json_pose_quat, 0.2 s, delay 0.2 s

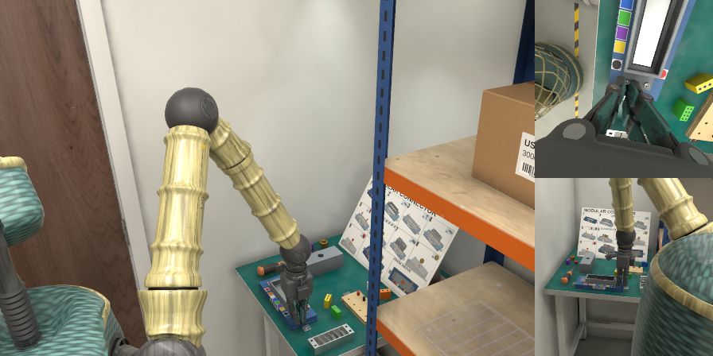R 477 -519 46, 2 0 -100, 25 -97 1, 7. Camera -611 -378 1009, 90 -6 -43, -10 -99 -6
{"arm": {"position": [0.477, -0.519, 0.046], "rotation": [0.002, 0.992, 0.125, 0.011], "gripper": 0.007}}

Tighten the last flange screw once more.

{"arm": {"position": [0.478, -0.507, 0.034], "rotation": [0.002, 0.985, -0.175, 0.003], "gripper": 0.000}}
